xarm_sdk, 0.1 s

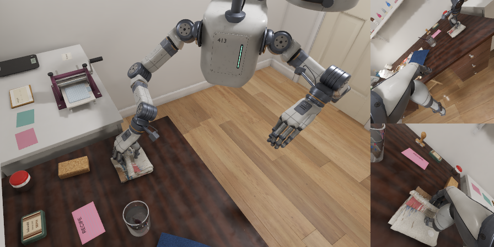R 500 -302 40, 0 1 -100, 70 -71 0, 38, tips 15 20 124, 21 73 126, 4 72 125, -13 71 122, -28 72 109. L 398 240 236, 0 1 -100, -69 72 1, 96, tips 15 12 123, 21 -106 124, 4 -106 125, -13 -107 122, -28 -104 102. Camera 1009 53 826, -69 -17 -71, -25 97 1
right.set_servo_cartesian([500.2, -302.4, 40.0, -179.8, -0.5, 44.4])
right.set_gripper_position(339)
right.move_thumb(15.0, 19.7, 124.0)
right.move_index(20.7, 73.5, 125.6)
right.move_middle(3.8, 72.5, 125.3)
right.move_ring(-12.6, 70.7, 121.8)
right.move_little(-27.7, 71.8, 109.3)
left.set_servo_cartesian([397.9, 239.7, 235.7, 179.6, 0.2, -136.1])
left.set_gripper_position(850)
left.move_thumb(15.1, 12.0, 123.1)
left.move_index(21.1, -105.7, 124.2)
left.move_middle(4.0, -106.2, 125.3)
left.move_ring(-12.5, -106.9, 121.5)
left.move_little(-28.1, -104.4, 102.2)

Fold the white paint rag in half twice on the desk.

right.set_servo_cartesian([501.1, -303.6, 40.0, -179.8, -0.5, 44.4])
right.set_gripper_position(313)
right.move_thumb(14.9, 21.8, 123.9)
right.move_index(20.6, 72.3, 125.2)
right.move_middle(3.8, 72.7, 124.9)
right.move_ring(-12.8, 72.2, 121.8)
right.move_little(-27.5, 74.3, 109.6)
